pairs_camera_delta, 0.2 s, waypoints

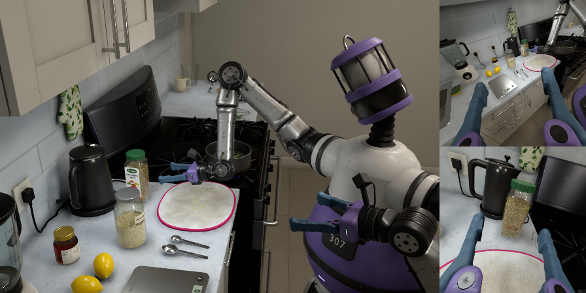R -184 95 1490, -95 6 29, 25 -37 89, 100. L 191 138 884, -73 -7 68, 64 -38 66, 100. Camera 828, 0 -91 -41

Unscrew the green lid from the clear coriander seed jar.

R: position x=+5 y=+2 z=+7 rotation rx=+1.0 ry=+1.4 rz=+0.6 | L: position x=+0 y=+0 z=+0
